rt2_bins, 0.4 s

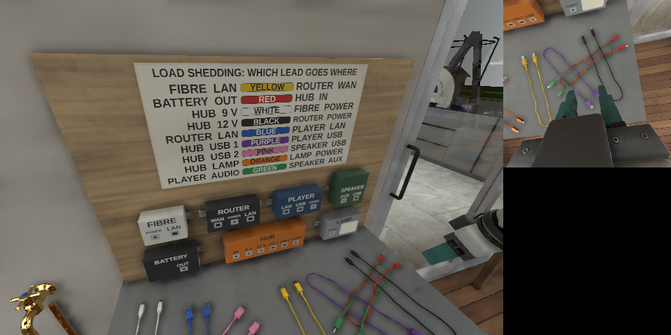R 726 -326 276, 43 1 -90, 0 -100 -1, 37. Base. Head -16 26. Camera 530 170 654, 86 -25 -44, -28 -96 0

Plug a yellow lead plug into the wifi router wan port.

0 167 142 97 128 107 129 154 128 128 128 128 128
